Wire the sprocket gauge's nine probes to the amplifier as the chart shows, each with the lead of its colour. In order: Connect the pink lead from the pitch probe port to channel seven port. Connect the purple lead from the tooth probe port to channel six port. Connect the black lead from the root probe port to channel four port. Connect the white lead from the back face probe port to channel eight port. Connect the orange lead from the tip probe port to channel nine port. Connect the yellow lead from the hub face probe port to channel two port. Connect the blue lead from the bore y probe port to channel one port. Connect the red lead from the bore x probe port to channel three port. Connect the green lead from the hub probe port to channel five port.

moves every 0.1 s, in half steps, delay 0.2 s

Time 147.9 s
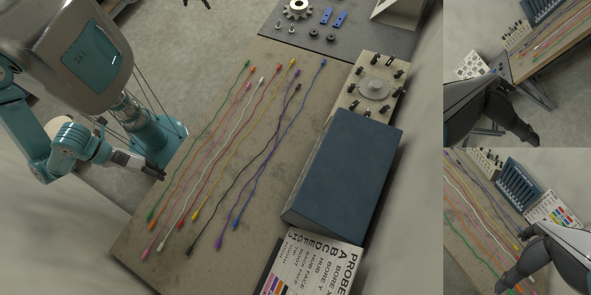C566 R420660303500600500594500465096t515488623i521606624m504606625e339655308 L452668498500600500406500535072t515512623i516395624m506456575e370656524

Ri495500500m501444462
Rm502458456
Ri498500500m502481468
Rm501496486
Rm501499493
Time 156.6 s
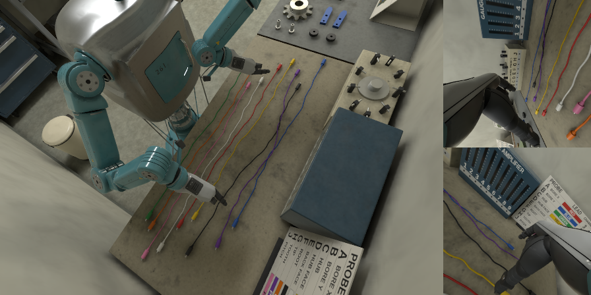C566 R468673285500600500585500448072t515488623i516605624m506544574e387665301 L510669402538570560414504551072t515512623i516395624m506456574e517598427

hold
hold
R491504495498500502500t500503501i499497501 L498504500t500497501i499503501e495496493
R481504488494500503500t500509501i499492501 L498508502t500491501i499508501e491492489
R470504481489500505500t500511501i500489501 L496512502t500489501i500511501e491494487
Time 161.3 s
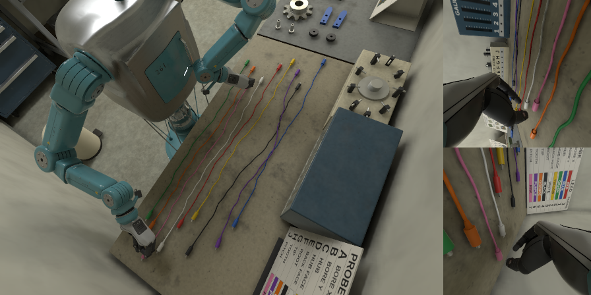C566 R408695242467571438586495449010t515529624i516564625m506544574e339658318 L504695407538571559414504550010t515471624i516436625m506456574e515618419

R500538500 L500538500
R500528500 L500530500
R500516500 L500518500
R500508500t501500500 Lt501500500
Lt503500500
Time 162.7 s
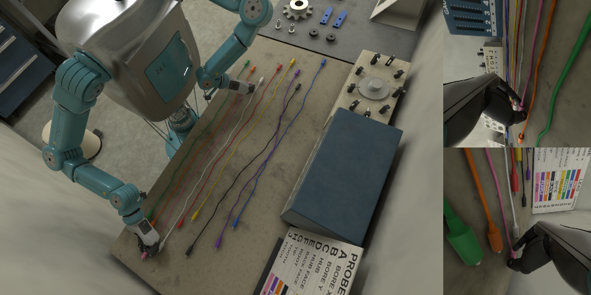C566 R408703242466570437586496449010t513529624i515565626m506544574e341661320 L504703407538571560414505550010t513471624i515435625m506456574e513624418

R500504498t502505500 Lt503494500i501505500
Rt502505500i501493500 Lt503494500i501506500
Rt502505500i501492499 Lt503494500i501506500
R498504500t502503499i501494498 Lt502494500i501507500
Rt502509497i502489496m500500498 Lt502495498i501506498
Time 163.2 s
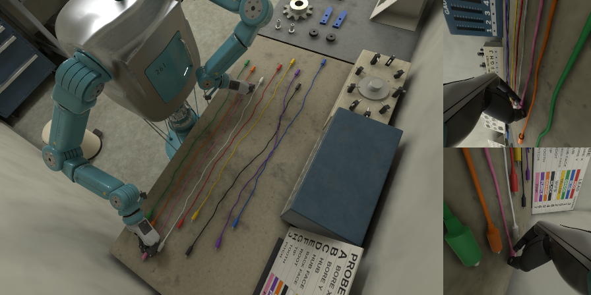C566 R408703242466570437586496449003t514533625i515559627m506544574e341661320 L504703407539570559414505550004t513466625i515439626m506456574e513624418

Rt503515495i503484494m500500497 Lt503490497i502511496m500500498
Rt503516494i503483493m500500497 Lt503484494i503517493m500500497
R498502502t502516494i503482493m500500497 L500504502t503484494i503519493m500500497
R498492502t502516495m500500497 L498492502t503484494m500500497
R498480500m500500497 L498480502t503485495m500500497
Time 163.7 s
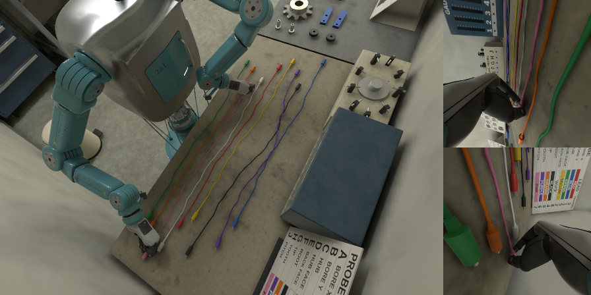C566 R408703242466570437586496449001t514535624i516558626m506544571e341661320 L504703407539570559414505550000t513463624i515440626m506456572e513624418

R500466500t502514496i502485495m500500497e492480485 L502466500t503486496i503515495m500500497
R500464500t502509497i502490497m500500497 L500464500t502491498i502510497m500500497
R500476500t501508498i501492498m500500497 L500476500t502492498i502509497m500500497
R500492500m500500497 Li501509497m500500497
Lm500500497
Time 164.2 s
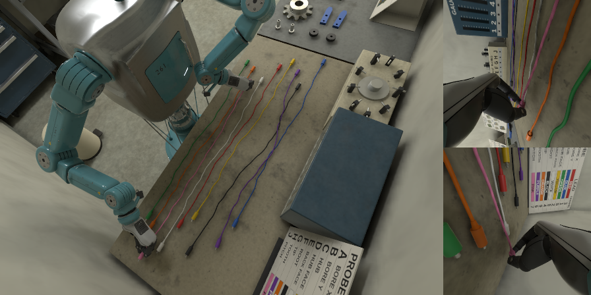C566 R408696242466571438586496449002t514534624i516557626m506544566e340658318 L504696407539571559414505550001t514465625i516441626m506456567e515620419

Rm500501498
R500500500
hold
R504488502500496500500 L500494500502504500500
R508468505500490504500 L502480498504512500500
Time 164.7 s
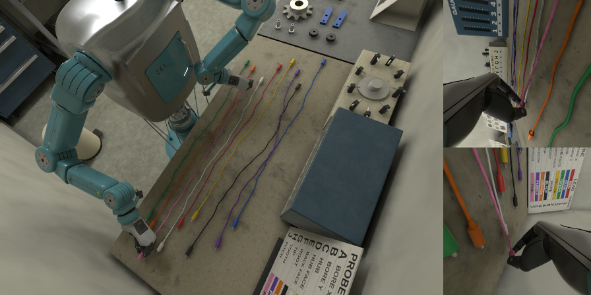C566 R408696242466571438586496449003t514533625i516557626m506545564e340658318 L504696407538571559414505550002t514465625i516441626m506456564e515619419

R525452515499482506500 L509466493506520501500
R549442530497472508500 L520456486508528503500e503438506
R570442544497468510500 L531456477510532503500
R581452549499468512500 L537462472512532503500
R587464550499466512500e535458438 L542470468512534503500e511450531
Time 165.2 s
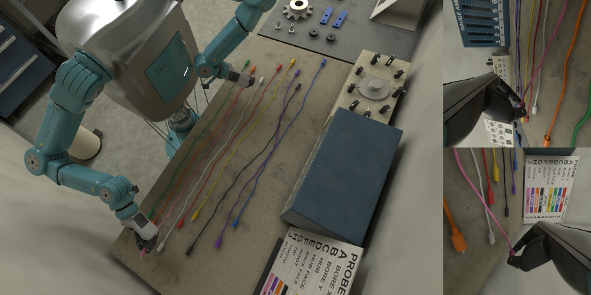C566 R418683248475567431594501466003t514533625i516557626m506545564e339649311 L508687404549568555426500567002t514465625i516441626m506456564e516607421

R589472550499466510500t502509497i502491496e543454436 L546474467512534503500t501490497m500499499e519470548
R591478552499466510500e553458440 L548480465510534503500t501488496i502511496e524486557
R589482552499468510500t501510497i501491497e562480451 L550484465510534503500t501487496i502513496e518482552
R589488550499468510500t501511497i501490497e568516467 L550488465510534503500t502486495i502514495m500500499e515482548
R591490548499466510500t501513496i502488496m500500499e574544484 L548490463510534503500t502484495i502516494e516496554
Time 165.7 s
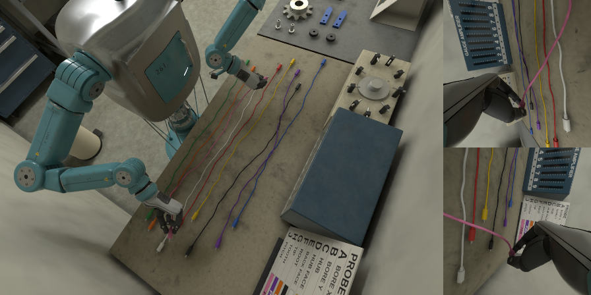C566 R440676260488564424599510493003t515533624i516557626m506545564e348640297 L520681395562564545447491585002t514465625i516441626m506455564e519600430

R593492551499466510500t501511497i502489496 L550492463510534503500t502483494i502517493e519510561
R595494551499466510500t501512497i502487496 L552496466512534503500e518518558
R595496551499466510500t502514496i502486495 L552500466512534503500e516522556
R595498549497466510500t502516495i502485495 L550500465510534503500e511520547
R593502549497466510500t502517494i503483493 L550502465510534503500e506508535
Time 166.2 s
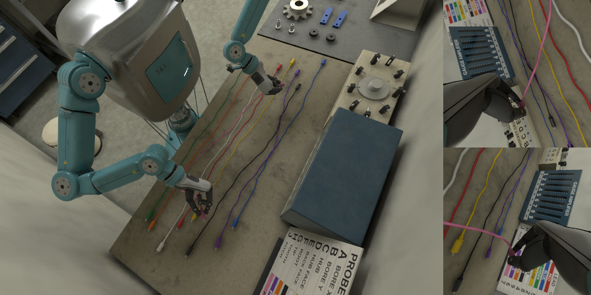C566 R468674275507563423594521526002t514534624i516557626m506545563e374653292 L535679384572562529479479596001t513465624i516442626m507455563e524601446

R593504549499466510500 L552504466510536503500e503508525
R593508547499466510500 L552508466510536503500e502506516
R594510545499466510500i503484494 L552510466510534503500e501500508
R594514543499466510500 L550510465512534503500e500502498
R594518541499466510500 L550514465511534505500e501510492
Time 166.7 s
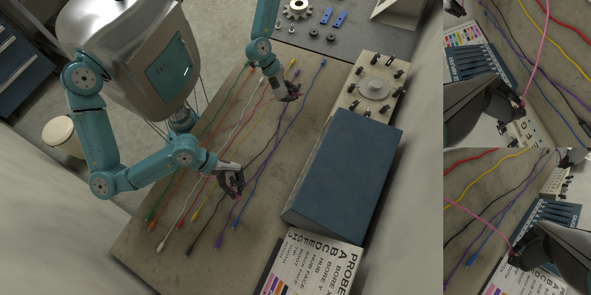C566 R492675286523563426581530551002t514534624i516557626m506545563e394656294 L548680375577562513508471595001t513465624i516442626m507455563e525603452

R592524538499466510500 L550520467509534505500e500512484
R593532536499466510500 L550524469510536503500e499514476
R586542526499468508500 L546528471510534501500e497518472
R573554512499470508500 L539536476510530503500e499536472
R554554500499478506500 L530538481506522503500e498542480
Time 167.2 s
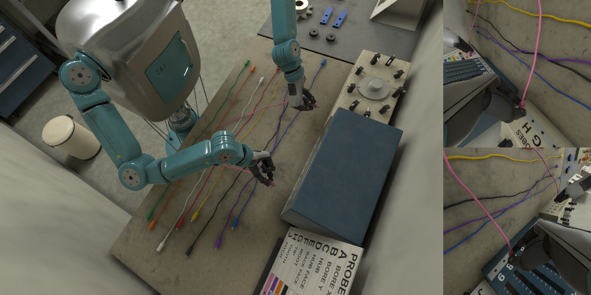C566 R518682297539565435558538572002t514534624i517557626m506545563e417655300 L561685365576565495538462584001t513465624i516442626m507455563e525605448

R531544493 L520534486502512500500e497542490
R511526493 L509522493t502485495i502514495e498534496
R500512496t503514496i502486495 L502512498t502490497i502510497
Rt502509497i501491497 Lt502492498i502508498
Rt502508498i501492498
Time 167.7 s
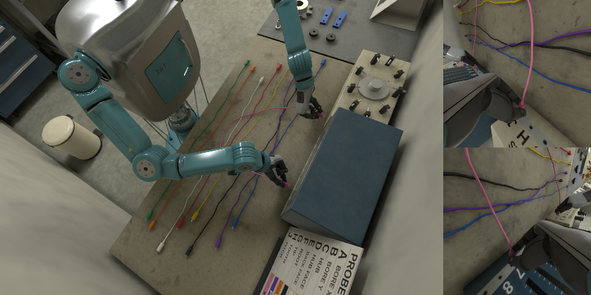C566 R528693297545566440547540579002t514534624i517557626m506545563e428653306 L567693361574566488549460577001t513465624i516441626m507455563e524616443

R500500500 Li501509497
Rm500500501 Lm500500501
hold
R500502496 L502500498498498498500
R503504492500498502500 L507500493498496496500
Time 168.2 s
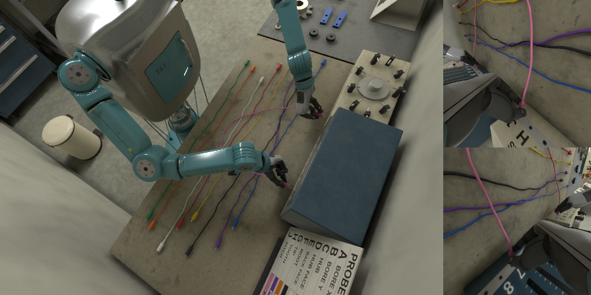C566 R528693297544566440547540579003t515534624i517558627m506545563e428653306 L567693361574566488549459577002t514465625i516441626m507455563e524616443

R505502491 L509502489498496496500
R509500491500500502500 L511500489498498496500
R509502493 L511500493
R508500497 L508500497
R506500497 L506500497
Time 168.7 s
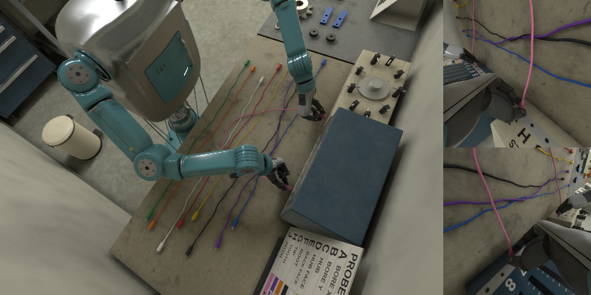C566 R530694295544567440546541579003t515534625i517558627m506545564e430652307 L570693359577563489546459579002t514465625i516441626m507455564e524617441

Rt500510497i501490496 Lt501489496i502510497
Rt500512496i501488495m500500499 Lt501487496i502511497m500500499
Rt499513496i501487495 Lt501486496i502513496
Rt500515495i502485495 Lt501485495i502515495
Rt500516495i503484494 Lt501484495i502517494
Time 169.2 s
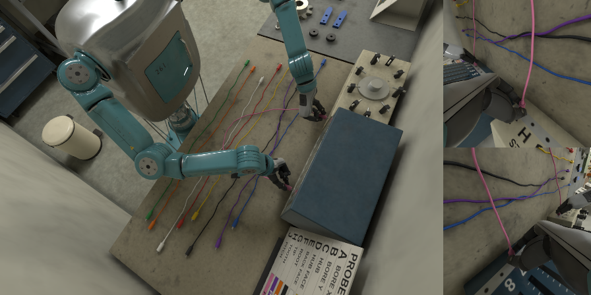C566 R530694295544567440546541579002t516534624i516557626m506545563e430652307 L570693359577563489546459579001t515465624i517441626m507455563e524617440

R504500496t500517494i503483493 L506500499t501483494i502517493
R509498493500502500500 L508500497498502498500
R509498491506502497500t500516495 L510500497492504501500
R507496489519502490500 L512500501481502510500
R506498487526500485500 L512498501474500515500
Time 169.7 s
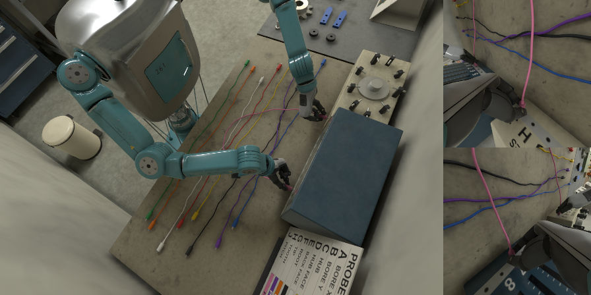C566 R531693294544568441547539579002t516534624i516557626m506545563e431651307 L571693359576563486547461579001t515465625i516442626m507455563e524618441

R504498486528500481500 L512498501470500517500
R504500486528500481500 L512500501470500517500
R504500486528500481500 L514500504470500517500
R504500486530502481500t499517494i503484494 L514500502470500517500
R504500486530502481500 L514500502468500515500
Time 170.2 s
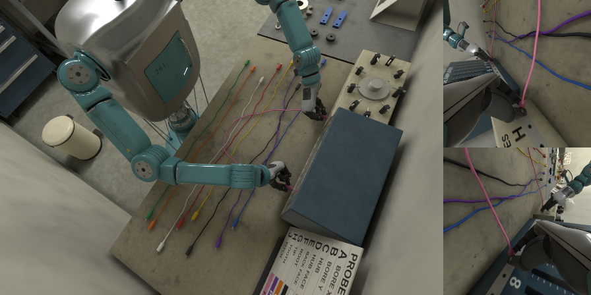C566 R531693294553573457550514586002t516534625i516556625m506545563e427654306 L571693359566569471551487585001t515465625i516442626m507455563e524626449

R505502489515500490500 L512500501483500506500
R509502495490500503500 L508500497507500493500
R510500497479502510500 L509498493517500488500
L509498495511498491500e510466483
R509500493 Lt499483494i502516494e505484491
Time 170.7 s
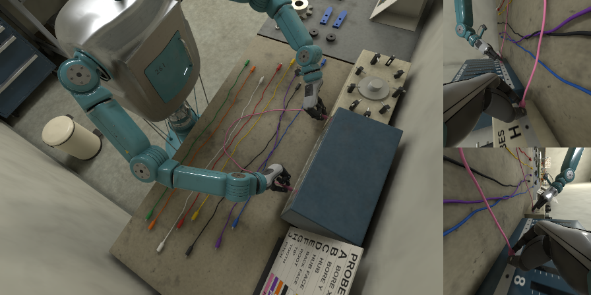C566 R531693293558574464551502586002t516534624i517557626m506545563e425656306 L571693359563569464552498586001t515465625i516442625m507455563e522636455

L510500497
L510500497500500500500
hold
hold
hold
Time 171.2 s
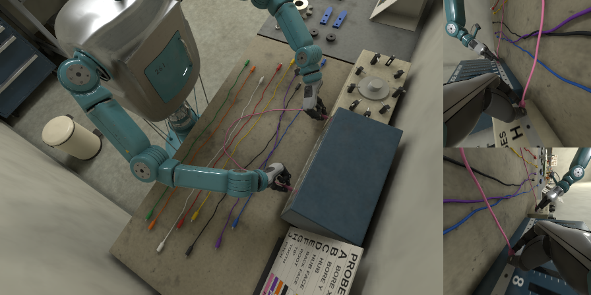C566 R531693293556574462551506586002t516534624i517557626m506545563e426655306 L571693359564569466552494586001t515465625i516442625m507455563e523632453

R504500496494500501500t499508497i501492497 L504500496504498496500t499491497i501508497
R502500498489500505500t500499500i500499500 L500500496509498493500t501500500i500501500
R502500498i500501500 Lt500501500i500499500
R500500498t500499500i500502500 Lt500501500i500498500
Rt500498500i500502500 L502500500t500502500i500498500
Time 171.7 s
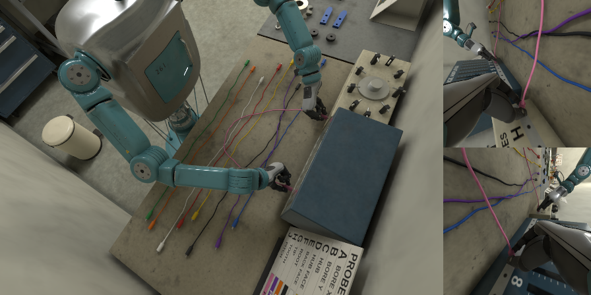C566 R531693293554573459551510586004t516532625i517558626m506545563e426655306 L571693359566568469551489586003t516466625i516441626m507455563e524628451

Rt500497500i500502500 Lt500502500i500498500
Rt500496500i499506500m500499504 Lt500505500i499495500m500501504
Rt499498500i498506499
Ri498504500m500499508 Lt500502500i500497500m500501508
Ri499501500m500500505
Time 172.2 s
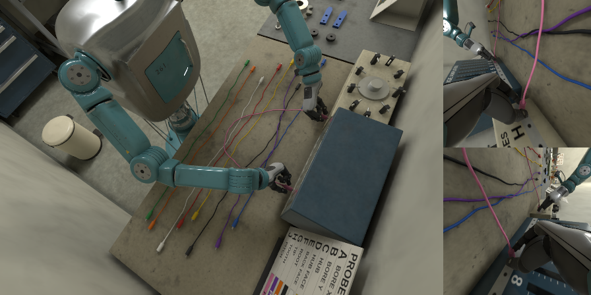C566 R531693293554573459551511585010t516529625i516564626m506544566e425655306 L572693359566568469551489586010t515471625i515436626m507456566e524628451

Rm500501504
Rm500500502 Lm500500502
Rm500500502 Lm500500502
Rm500500502 Lm500500502
Rm500500502 Lm500500502
hold
Rm500500501
hold
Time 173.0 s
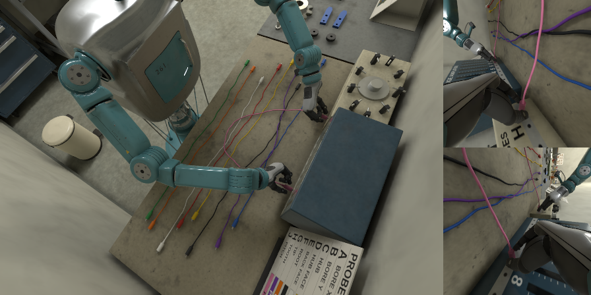C566 R531693293554573459551511585011t515529625i515565626m507544574e425655306 L572693359566568469551489586010t515471625i516435626m507457574e524628451

hold
R498502500505498494500 L498502502495502506500
R496504500509496489500 L496502504491506511500
R496506500509496489500 L497504506489506511500
R498504498507496489500 L500504504491504509500
R500504498505498494500 L500502502
R500502498502500498500
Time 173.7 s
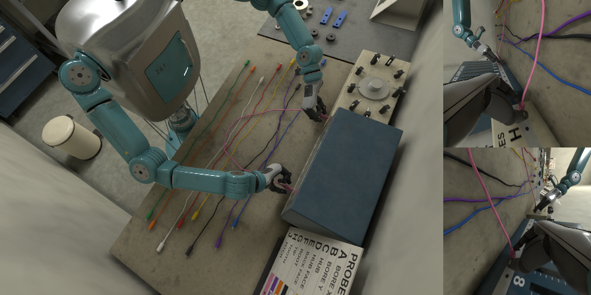C566 R530694293560571464549502587011t515529625i515565626m507544574e423657306 L571694359560571463554498584010t515471625i516435626m507457574e523634454

L500500500
Rt500503500i500496500 Lt500495500i500503500
Rt500505500i501494500 Lt500493500i500506500
Rt500505500i501493500
Rt500505500i501493500 Lt500493500i500506500
Rt500503500i501493500 Lt500498499i500503499
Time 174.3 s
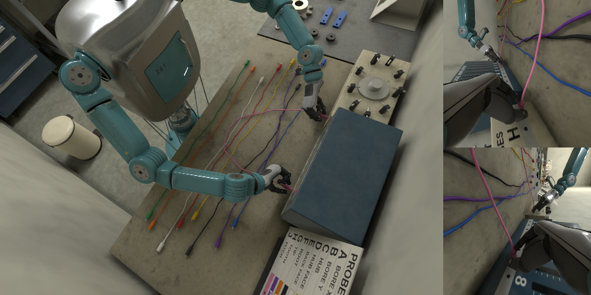C566 R530694293562571465549500587007t515531625i515562626m507544574e423657306 L571694359559571462554500584006t515468625i516437626m507457574e522635454

Rt500507498i501492497 Lt501487495i502513495m500500499
R500500500t502519493i503481492m500500498 Lt502475489i504524489m500500497
Rt503530487i505472485m500500497 Lt504467484i506530484
Rt504531485i506470484 Lm500500497
Rt504532485i506469483m500500497 Li501529485m500500497
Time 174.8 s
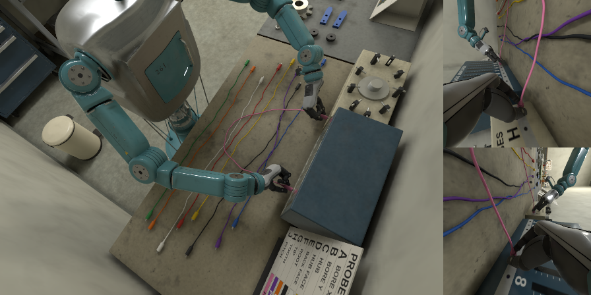C566 R530694293562571465549500587002t515534625i516557626m507544573e423657306 L571694359560571462554500584000t516464624i518442625m507457573e522635454

Rm500500497 Lt505470486m500500497
Rm500500497 Lm500500497
Rm500500497 Lm500500497
R500500500t503525490i504475488m500500497 L500498498498502500500
R502502498496502496500t502517494i503482493m500500497 L504500498496502496500m500500497
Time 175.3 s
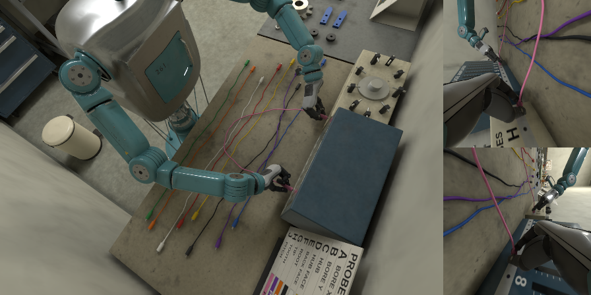C566 R530694293562571465549500587000t515536624i517556626m507544568e423657306 L571694360559571462554499584000t514463624i516442625m507457568e522635455

R506504497493504491500t502515495i502485494m500500497 L508504497497502492500
R509502495486502498500t501516494i501483493m500500497 L513504495507502489500
R511502493479500508500t501520493i502480491m500501498 L513500493518500486500m500499498
R513498493476500513500t501523491i504477489 L513498493522498484500e513448469
R513498491474502513500t501525490i505474488 L515498494524498485500e510446463
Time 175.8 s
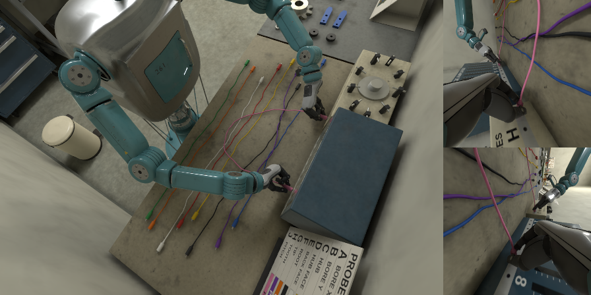C566 R531695293562567460550506587001t516535624i516557626m507544564e423658306 L571695359563569463556494583000t516463624i516442625m507456564e523634453

R513498491474502513500t502529488i505472486 L515498494524500485500e504450460
R513498493474500513500t502531486i505469484 L515498494524500485500e501456458
R513500493474500513500 L513498493524498485500e499462456
R511500493479502512500 L513498493520498486500e496470463
R509498493498502500500 L515498496500498496500
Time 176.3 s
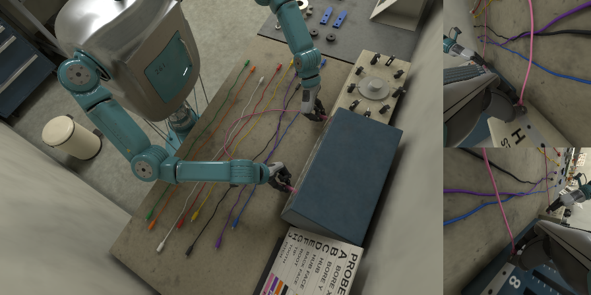C566 R532695293553564445547531582000t517536624i516557625m507545563e428654307 L571695359571566477554469579000t518463624i516442625m507455563e524621443

R507498491517500488500 L518496498481498508500
R507498489517500488500 L518496500483500508500
L518498498492500503500
L516498498t500470486m500499500
L516496498498498498500
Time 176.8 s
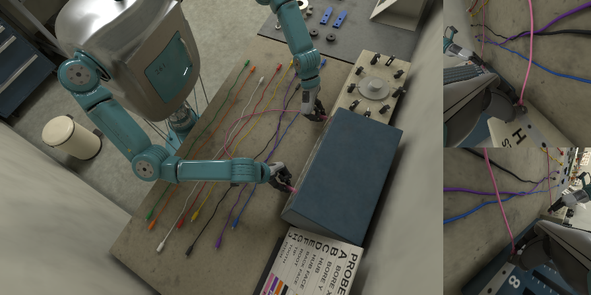C566 R532694293555565447548527583000t516536624i517557626m507545563e427655307 L571695359570567476554472579000t518463624i516442625m507456563e524624445

hold
hold
R505498494507500495500t501523490i504475488 L520494498499504512500
R500500496515500490500t500508497i501491497 L520492500495508524500
R500500496519500488500t500499500i500501500 L518494500485506523500
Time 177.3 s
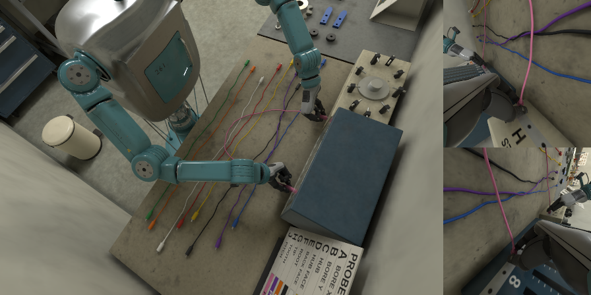C566 R532694293555565447548527583000t516536624i517557626m507545563e427655307 L571695359570567476554473580000t518463624i516442625m507455563e524624445

R500498496517500488500t501500500 L516498500480502516500
R502500496511500491500t501500500 L514500502477500511500
Rt501499500i500500499 L512500501477500511500t502470485
Rt500496500i499504499m500500501 L512500501477498511500
Rt500493500i499507499m500501503 L512500501481498510500
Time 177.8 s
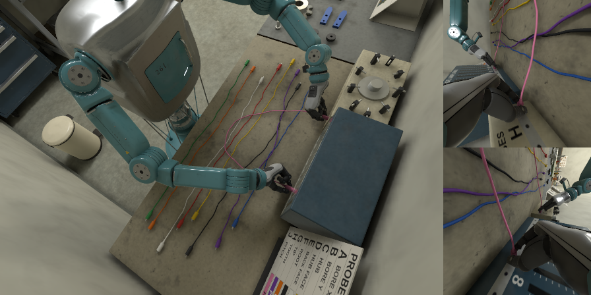C566 R532694292561566456550511586003t516534624i517559626m507545563e424657306 L572694359556575464561492579000t518463624i516442625m507455563e522634448

Rt499494500m500499507 L510500497500498498500
Rt499498500i499503500m500499504 L509500495517498488500
Ri499500500m499498506 L509498495515498488500
Rm499499505 L510500497507498495500
Rm500500505 L510500497
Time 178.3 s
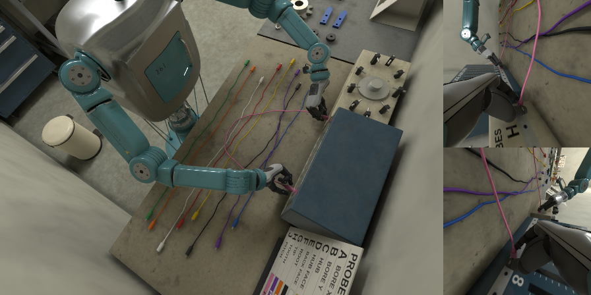C566 R532694292561566456550511586012t516528624i515566625m507544568e424657306 L572694359554574461561496579000t518463624i516442625m507455563e522635448

Rm500500502
Rm500500502
hold
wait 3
L504500496504498496500t500484494i503516494
L500500498509498493500t500501500i500501500e506478497
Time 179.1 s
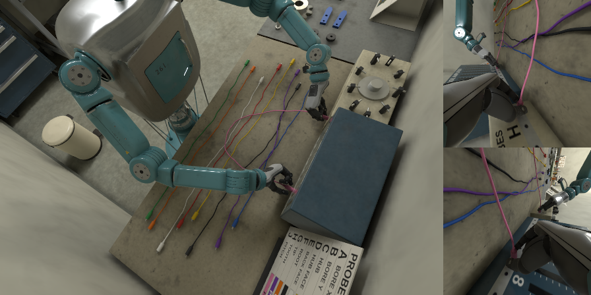C566 R532694292561566456550511586011t515528624i515565625m506543574e424657306 L573694359555575462561495579000t518462624i516442625m507455563e522635448

L500500498507500495500i500499500
Lt500501500i499498500
Lt500501500i500498500
L500502500t500502500i500498500
Lt498506500i499495500m500502503
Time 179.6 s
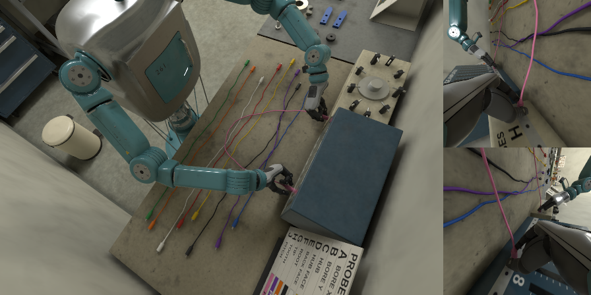C566 R532694292561566456550511586011t515528624i515565625m506543574e424657306 L572694358557574466561490579003t519465624i516440625m507455563e523632447

Lt497506500i499496500m500501504
Lt497504500i499498500m499501507
R498498502 L498496502m499500504
R491484505 L489480507
R481468508502502500500 L483464512500496500500m500500502
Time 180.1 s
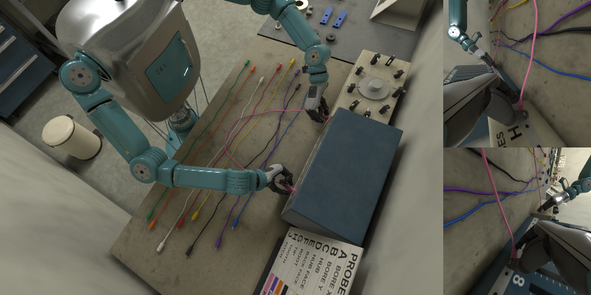C566 R532694292561566456550511586011t515528624i515565625m506543574e423658306 L572694358557574466561490579011t516471624i515435625m506456569e523632448

R469460507502512498500 L478462520500484498500
R464462502502522498500 L477468526498474498500m500500502e514414534
R466474496502522498500 L481478524496474498500m500500502e508412515
R475484491500518498500 L487488523498480500500m500500502e502428502
R479490490500516498500 L486496521500484504500m500500502e500456504
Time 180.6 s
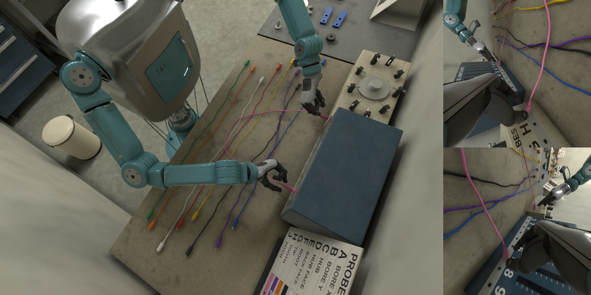C566 R525686293557566451559509580011t515528624i515565625m506543574e416659303 L568686363563573473550489586011t515471624i515435625m506456571e526620455

R479494490502516500500 L488496521500484502500m500500502e501480510
R472492485502520498500 L485496525498478500500m500500502e500512536
R462490478502526498500 L482494532496470500500
R455492473502530498500 L485490541496464498500
R453494471502532496500 L487490545496462498500
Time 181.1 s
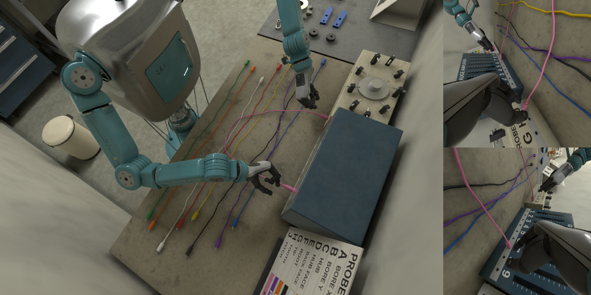C566 R517683289548566443572507569011t515528624i515565625m506543574e410661302 L564685370566573483534491594010t515471624i515435625m506457574e526611459

R453496469500532496500 L487494543496464498500
R455498467500532496500 L487498543496464498500
R457500467502532498500 L487500545496464498500
R456502465502532498500 L489500545496464498500
R456504465502532498500 L489502545498464498500
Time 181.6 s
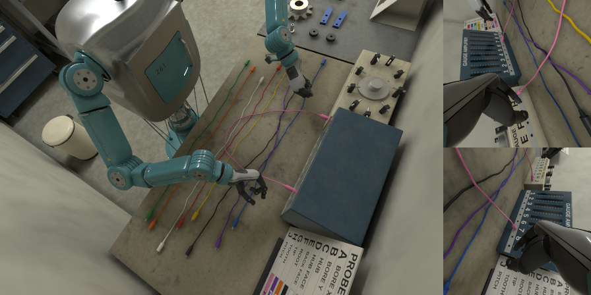C566 R503682280530566431591503542011t515528624i515565625m506543574e399667304 L560683384570571506497495600010t515471624i515435625m506457574e524623473

R458504465502532498500 L489504545498464498500
R460506463502532496500 L491504543496464498500
R458508463500532496500 L491508545496464498500
R458510463502532498500 L493510545498464498500e498510500
R460510463502532498500 L495510544498464498500e500508496
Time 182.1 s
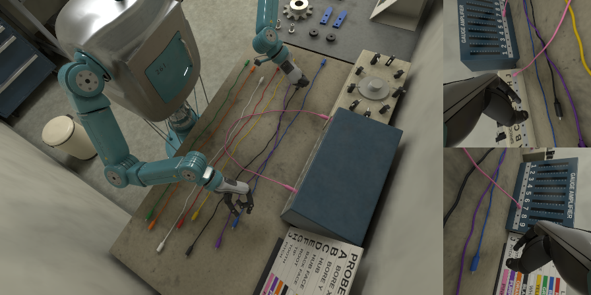C566 R492683271512567427599500517011t515528624i515565625m506543574e395669306 L558683396566570525467498594010t515471624i515435625m506457574e523626476

R462512462502532496500 L495512544498464498500
R464516462502532498500 L497516544498464498500
R464518460500534498500 L499516542498464498500
R464520458500534498500 L501520542498464498500
R468524460502530498500 L504524539496466498500
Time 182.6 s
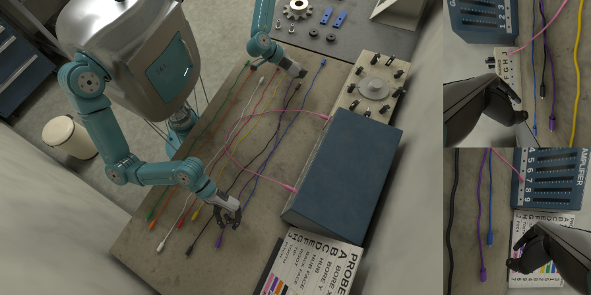C566 R479687259490569428599497483011t515528624i515565625m506543574e393673310 L556687410555570546435501576010t515471624i515435625m506457574e522631476

R472526463502528498500 L508526535496468498500
R479522471500524498500 L509524525498474498500
R488516481500516498500 L506518515500482500500
R495508489500510498500 L503510508500490500500
R498504496
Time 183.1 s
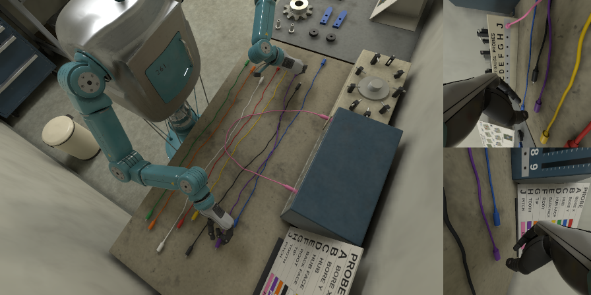C566 R472693252475570433592496462011t515528624i515565625m506543574e394675312 L557693418543571556418504557010t515471624i515435625m506457574e521635474

R500500500500500500500 L500500500
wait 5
R498498500
hold
hold
R500502500 L500504500
